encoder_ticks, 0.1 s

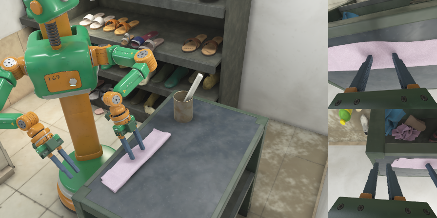R joints 66 30 -67 95 55 -57 23, 503 -1 56, 54 49 -68, -63 77 5, 18. L joints 104 46 -115 105 73 -76 102, 431 230 18, 30 24 -92, -64 77 -1, 50. Torso joints 547. Camera 1278 155 877, -77 17 -62, 25 97 -4
2797,2385,1291,3128,2674,1398,2314,18,3236,2566,738,3241,2880,1178,3213,50,547

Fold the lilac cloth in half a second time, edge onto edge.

2797,2384,1291,3127,2675,1399,2314,18,3231,2568,737,3241,2875,1182,3213,50,547
